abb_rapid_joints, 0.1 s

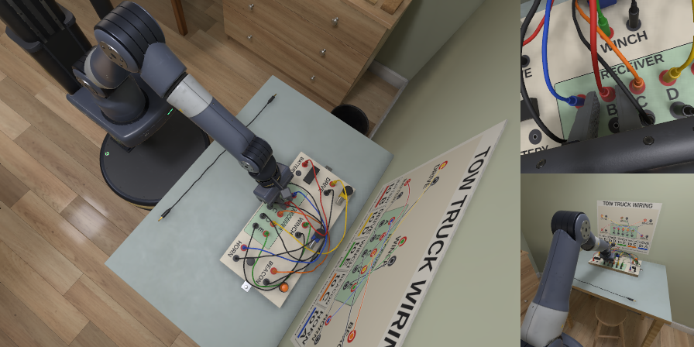R joints -4 46 71 -4 28 7, 712 38 45, 56 1 -83, -1 -100 -1, 21. Torso joints 384. Base. Camera 708 -176 831, -13 29 -95, 80 59 7
MoveAbsJ [-3.9,46.3,71.3,-3.9,28.2,7.4], vmax, fine, tool0;
g_MoveTo 21.3;
Set_torso [384.5];
Set_base [0.0,0.0,0.0];

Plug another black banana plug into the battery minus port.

MoveAbsJ [-4.0,45.7,71.6,-3.9,28.5,7.4], vmax, fine, tool0;
